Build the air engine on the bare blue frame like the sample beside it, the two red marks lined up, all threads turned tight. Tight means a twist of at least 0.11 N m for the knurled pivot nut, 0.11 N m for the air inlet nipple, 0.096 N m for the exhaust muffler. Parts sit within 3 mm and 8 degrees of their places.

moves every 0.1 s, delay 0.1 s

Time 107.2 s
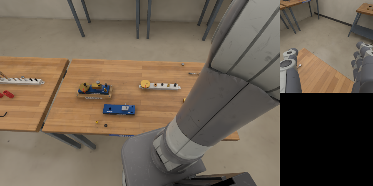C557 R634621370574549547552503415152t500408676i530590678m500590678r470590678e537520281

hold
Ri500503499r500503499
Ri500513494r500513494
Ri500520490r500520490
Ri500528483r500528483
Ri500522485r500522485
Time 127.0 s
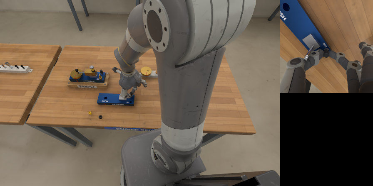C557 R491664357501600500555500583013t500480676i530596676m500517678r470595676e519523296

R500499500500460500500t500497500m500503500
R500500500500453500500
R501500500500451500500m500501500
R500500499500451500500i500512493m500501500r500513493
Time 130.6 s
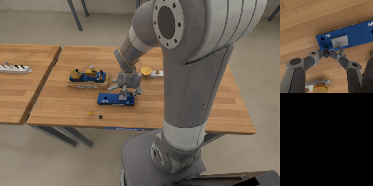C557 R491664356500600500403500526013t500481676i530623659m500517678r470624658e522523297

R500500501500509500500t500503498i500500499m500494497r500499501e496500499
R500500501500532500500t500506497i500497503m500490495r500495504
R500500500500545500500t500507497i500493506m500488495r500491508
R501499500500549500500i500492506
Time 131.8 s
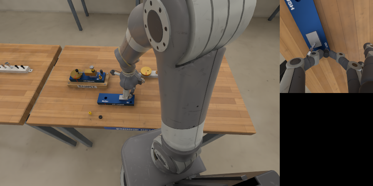C557 R491664357500600500556500583011t500481675i530604672m500516677r470604673e519523295

R500499500501509500500i500495502r500498501
Ri500498501r500493504
Ri500498501
Rt500505498i500498501m500492497r500497501
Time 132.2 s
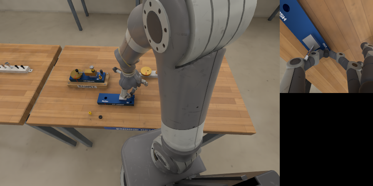C557 R491664357500600500562500578011t500481675i530600674m500516677r470600674e519523295

R501499500500499500500t500502499i500499500m500497499r500503498
R501499499500495500500t500499500m500501500r500505497
R501499499500478500500t500498500m500502500
R501500500499460500500t500498500i500501500m500502500
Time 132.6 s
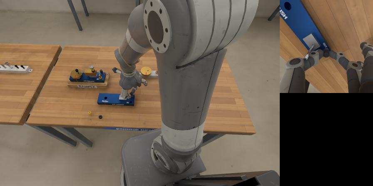C557 R491664356500600501549499587014t500480675i530599674m500517678r470603672e520523295

R500500500499452500500i500501500
R499500500500451500500
R500500500500451500500i500510494m500501500r500509495
R500500500500452500500t500499500i500515490m500502500r500514491
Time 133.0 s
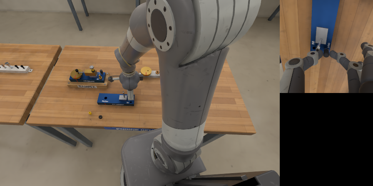C557 R491664357500600500468500595017t500478675i530605672m500519678r470609669e520523296

R500500500500452500500i500515490r500514490
R500500500500451500500t500500501i500517487m500500501r500513489
R500500499500451500500t500504500m500496500
R500500500500452500500
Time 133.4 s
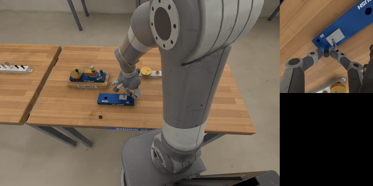C557 R491664356500600500411500546015t500479676i530623658m500518678r470623658e522523296

R501500500500464500500t500505500m500495500
R501500500500484500500t500501500m500499500
R500500500500509500500t500503499i500499501m500495498r500498502
R500500500500533500500t500505498i500493506m500490496r500495505
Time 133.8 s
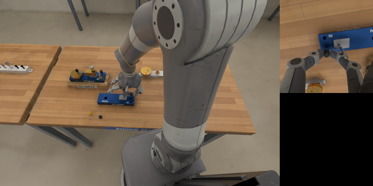C557 R491664356500600500408500538013t500481676i530624658m500517678r470624658e522523296

R500500500500545500500t500507497m500487495r500493506
R500500500500549500500i500492506m500488495r500492506
R500500500500549500500t500507497i500492506r500492506
R500500500500549500500i500492506r500492506
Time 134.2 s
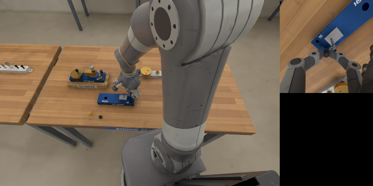C557 R491664356500600500450500587011t500482675i530615664m500516678r470615664e521523296

R501499500500549500500i500492505r500492505
R501499500500548500500i500492505r500492505
R501500500500548500500i500492505r500492505
R500500500500549500500i500492505r500492505
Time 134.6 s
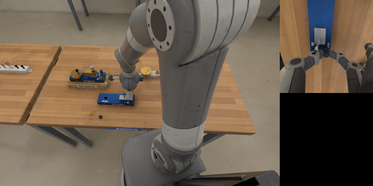C557 R491664357500600500523500597011t500482675i530606671m500516678r470606671e520523296

R500499500500545500500t500505498i500495503m500491497r500495503
R500499500500526500500t500502499i500501499m500497499r500501499
R500499500500504500500t500499500i500505497m500501500r500505497
R500500500500479500500t500498500m500502500
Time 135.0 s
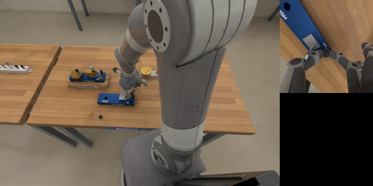C557 R491664357500600500556500583014t500480676i530604672m500517678r470605671e519523296

R500500500500460500500t500497500m500503500
R501500500500452500500t500498500
R501500500500451500500i500502499r500502499
R500500500500451500500i500510493r500510493
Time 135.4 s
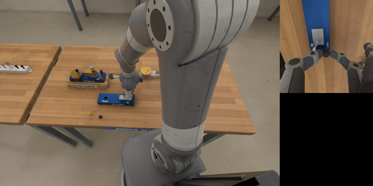C557 R491664357500600500496500600018t500478676i530606671m500519678r470607670e520523296

R499499500500451500500t500499500i500514490m500501500r500513490
R500499500500452500500i500514490r500513490
R500500500500452500500t500501500i500511491m500499500r500511491
R500501499499451500500t500505500m500495500r500507495
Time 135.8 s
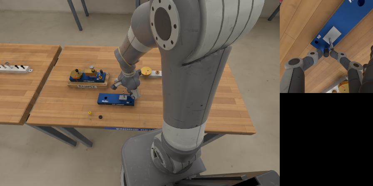C557 R491664357500600501428500570019t500478676i530622660m500520678r470621660e522523296

R501500500499451500500
R501500500500464500500t500505500m500495500
R500500500500485500500t500501500m500498499
R499500500500509500500t500503498i500497502m500493497r500498502
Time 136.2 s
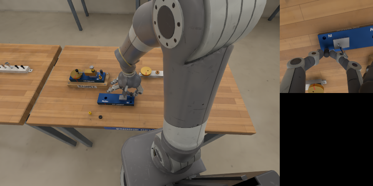C557 R491664356500600500403500525013t500481676i530625657m500518679r470625657e522523297

R500500500500532500500t500505497i500493506m500489495r500494505
R500500500500545500500t500507497i500493506m500488495r500492507
R500500500500549500500i500492506r500492506
R500499500500549500500i500492506m500489496r500492506
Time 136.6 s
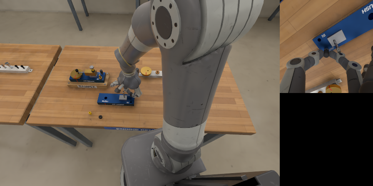C557 R491665356500600500442500581011t500482675i530616664m500516677r470616664e521523297

R500499500500549500500i500492505r500492506
R500499500501549500500i500492505r500492505
R500499500501548500500i500492505r500492505
R500499500500548500500i500492505r500493505
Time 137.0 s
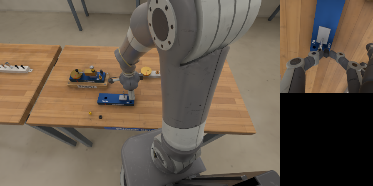C557 R491664357500600500514500599011t500482675i530606670m500516678r470607670e520523296

R500500500500549500500i500492504r500492505
R501499500500545500500i500492504r500495503
R500499500500527500500i500493504r500501499
R500500500500509500500r500501499
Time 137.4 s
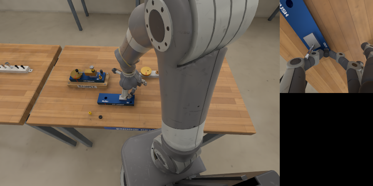C557 R491665357500600500561500579011t500481675i530598674m500516678r470602674e520523296

Ri500496502r500499500
hold
Rt500505498i500499500m500492497r500498501
R500499500500499500500t500502499i500501500m500497499r500501500
R501499500500495500500t500499500i500502499m500501500r500502499
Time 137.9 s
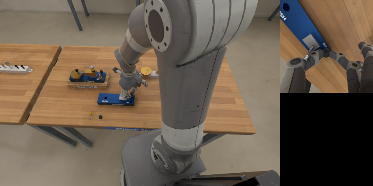C557 R491664357500600500561500579012t500481676i530596676m500516678r470602674e520523296

R501500500500477500500t500498500m500502500
R500500499500459500500t500498500m500503500
R500500500500452500500t500498500m500502500
R500500500500451500500t500499500
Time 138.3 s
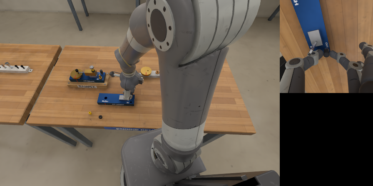C557 R491664356500600500514500599017t500479676i530596675m500519678r470603673e520523296

R500500500500451500500t500499500i500511495m500501500r500508495
R500499500500451500500i500519489m500501500r500515490
R500499500499451500500t500499500i500519488r500515489
R500500500499451500500t500501500i500519486m500499500r500515488
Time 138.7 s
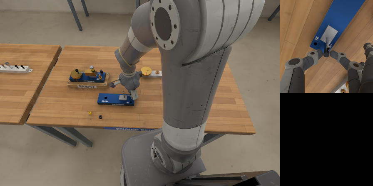C557 R491664356500600500441500581019t500478676i530612667m500520678r470615665e522523296

R500501500500451500500t500505500m500495500r500510492e499500500
R500500500500451500500
R500500500500463500500t500505500m500495500
R501500500500484500500t500501499m500498499
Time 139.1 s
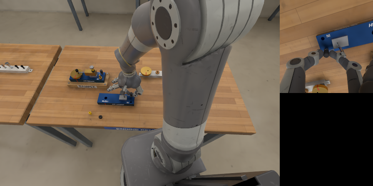C557 R491664356500600500403500525013t500481676i530624657m500517678r470625657e522523297

R500500500500509500500t500503498i500497502m500494497r500498502
R500500500500533500500t500506497i500493506m500489495r500494505
R500500500500546500500t500507497i500493506m500488495r500492507
R500499500500549500500i500492506m500489496r500492506
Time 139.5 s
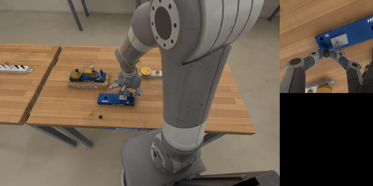C557 R491665356500600500420500561011t500481675i530619662m500516678r470620661e521523296

R501499500500549500500i500492506r500492506
R501499500500549500500i500492506r500492506
R500499500500549500500i500492505r500492505
R500499500500549500500i500492505r500492505
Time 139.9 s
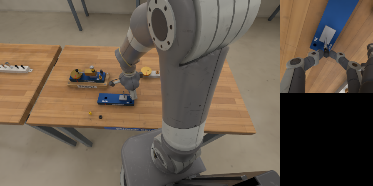C557 R491665356500600500494500600011t500481675i530608670m500516678r470609669e520523296

R501499500500550500500i500492505r500493504
R501499500500549500500i500492505r500492504
R500499500500545500500t500505498i500495503m500492497r500495503
R500499500500527500500t500502499i500501499m500497499r500501500
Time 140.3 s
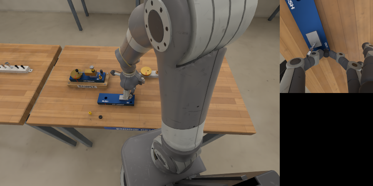C557 R491665356500600500555500583011t500481675i530601674m500516678r470601673e519523295

R500499500500504500500t500499500i500505497m500501500r500505497
R500499500500479500500t500498500m500502500
R500500500500459500500t500498500m500502500
R500500500500451500500
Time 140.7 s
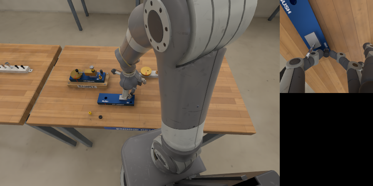C557 R491664357500600500532500595015t500479675i530605671m500518678r470606671e520523296

R500500500500451500500t500499500
R500500500500451500500i500506496m500501500r500505497
R501500499500451500500i500511493m500502500r500510493
R501500499500451500500t500499500i500514490r500513491
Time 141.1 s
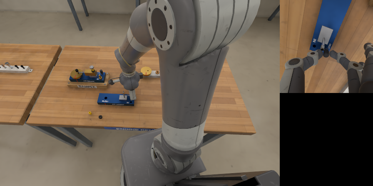C557 R491664356500600500458500591017t500479675i530611668m500519678r470610668e521523296

R500500500500451500500t500500501i500514489m500499500r500514489
R500500500500451500500t500504500m500495500r500510492
R500500500500451500500
R500500500500463500500t500505500m500495500
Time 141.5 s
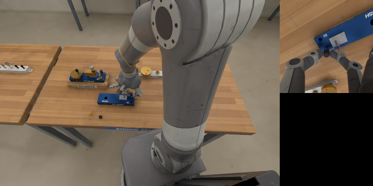C557 R491664356500600500407500536014t500480676i530623659m500517678r470624657e522523296

R500500500500484500500t500501500m500498499
R500500500500509500500t500503498i500500499m500494497r500498502
R500500500500533500500t500506497i500496503m500490495r500493506
R500500500500546500500t500507497i500492506m500488495
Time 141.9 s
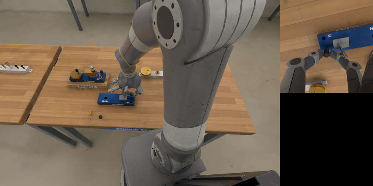C557 R491665356500600500410500544012t500481675i530620662m500516678r470622659e522523297

R500499500500549500500i500492506r500492506
R500499500500549500500i500495504m500489496r500492506
R501499500500549500500i500498501r500492506
R501499500500549500500r500492505
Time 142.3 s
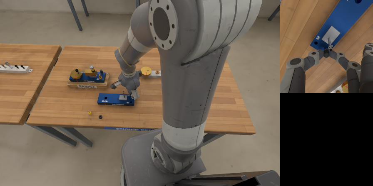C557 R491665356500600500466500594011t500481675i530608670m500516678r470613666e521523296

R500499500500549500500r500492505
R500499500500550500500i500502498r500492505
R500499500500549500500r500492505
R500499500500545500500r500492504
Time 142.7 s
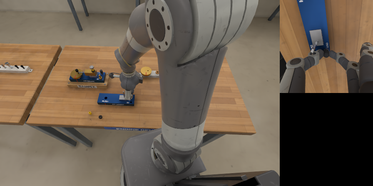C557 R491665356500600500541500591011t500481675i530602674m500516678r470603672e520523296

R500499500500528500500
hold
R500499500501501500500r500496501
hold
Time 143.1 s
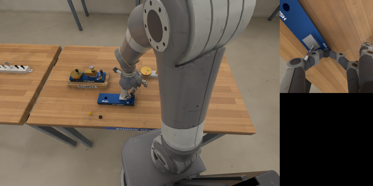C557 R491665356500600500562500578011t500481675i530602674m500516678r470596676e519523296

hold
R501500500500499500500t500505498i500505497m500492497
R501499499500495500500t500502499i500502499m500497499r500501500
R500499499500478500500t500499500i500501500m500501500
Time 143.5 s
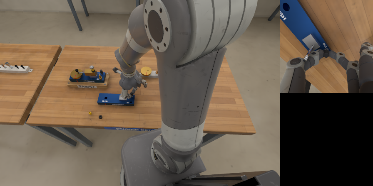C557 R491665356500600501559499580012t500481675i530603674m500516678r470594676e520523295

R500500500499461500500t500498500m500502500
R500500500499453500500t500497500m500502500
R500500500500452500500i500498501
R500500500500452500500t500499500i500503498m500501500r500505497
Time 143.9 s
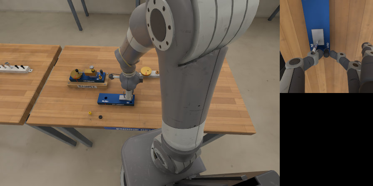C557 R491665356500600500497500600017t500479675i530602674m500519678r470595676e521523296

R500500500500452500500t500499500i500512492m500501500r500515492
R500500500500452500500i500517488m500501500r500520488
R501500500500453500500i500516488m500499500r500520487
R500500500500453500500t500504500i500513489m500495500r500517488
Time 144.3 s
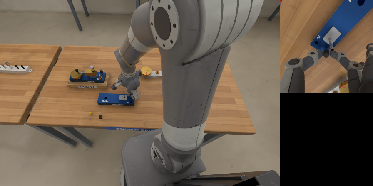C557 R491665356500600500430500571018t500478675i530617664m500519678r470614665e522523297

R500500500500452500500
R500500500500464500500m500495500
R500499500500485500500t500499500m500498499
R500500500500509500500t500502499i500499502m500494497r500498502
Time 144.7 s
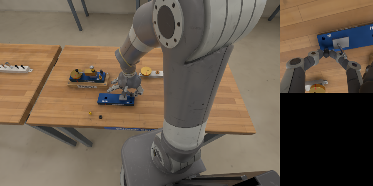C557 R491665356500600500404500528013t500480676i530624657m500517679r470625657e522523297

R500500500500532500500t500506498i500495505m500489496r500494505
R501500500500544500500t500508497i500493506m500488495r500492507
R501499500500548500500i500492506r500492506
R501499500500548500500i500492506m500488496r500492506
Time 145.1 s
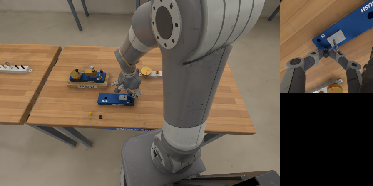C557 R491665356500600500444500583011t500481675i530616664m500515678r470616664e522523296

R501500500500548500500i500492506r500492506
R501500500500548500500i500492505r500492505
R500499500500548500500i500492505r500492505
R500499499500548500500i500492505r500493504
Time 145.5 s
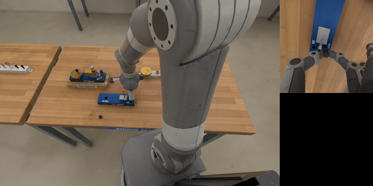C557 R491665356500600500506500600011t500481675i530608669m500515678r470607670e520523296

R501500499500547500500i500492505r500492504e495500497
R500500499500544500500t500505498i500495503m500491496r500495503
R500499500500526500500t500502499i500501499m500497499r500501500
R500499500500504500500t500499500i500505497m500501500r500505497
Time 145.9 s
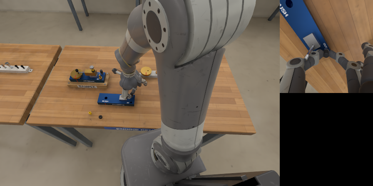C557 R491665356500600500561500579012t500480675i530602673m500516678r470603673e519523295

R500500500500479500500t500498500m500502500
R500500500500460500500t500497500m500503500
R500500500500453500500
R500500500500452500500
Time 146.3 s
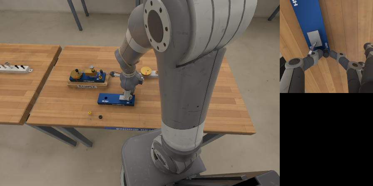C557 R491665356500600500515500599017t500478676i530606671m500518678r470606670e520523296

R500500500500452500500t500501500i500509494m500502500r500508495
R500499500500452500500t500501500i500513491r500513491
R500499500499452500500t500500501i500514490r500514490
R500500500499453500500i500512491m500499500r500512490
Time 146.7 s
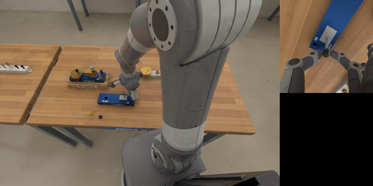C557 R491665356500600500437500577019t500478676i530620661m500520678r470619662e521523296

R500501500500453500500t500505500m500495500
R500500500500452500500
R500499500500464500500t500506500m500495500
R500500501500485500500t500501499m500498499
